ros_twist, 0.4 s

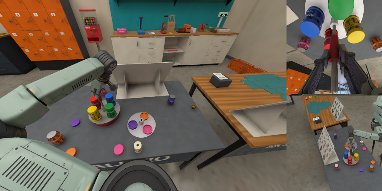R 699 219 975, 22 46 -86, -91 42 0, 22. Base. Camera 238 -9 1353, 73 -8 -68, -11 -99 0

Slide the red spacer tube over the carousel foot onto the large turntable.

twist: {linear: {x: -0.001, y: 0.000, z: -0.119}, angular: {x: 0.00, y: 0.00, z: 0.00}}
gripper: {position: 0.000}
cmd_vel: {linear: {x: 0.000, y: 0.000}, angular: {z: 0.000}}
